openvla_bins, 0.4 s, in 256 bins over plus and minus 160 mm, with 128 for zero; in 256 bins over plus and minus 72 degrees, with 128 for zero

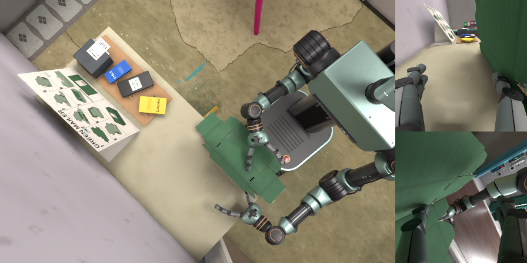R 281 139 1422, 26 96 10, 90 -20 -38, 126, tips 0 -71 147, 12 74 147, -12 74 147. L 134 261 1397, -72 -63 29, 69 -68 23, 125, tips 0 70 147, 12 -73 146, -12 -72 147. Base. Camera 2337, 0 -13 -99

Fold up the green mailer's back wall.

128 128 128 128 128 128 255 128 127 127 128 128 128 128 128 128 144 112 132 128 128 128 255 128 130 127 128 128 128 128 128 128 128 128 128
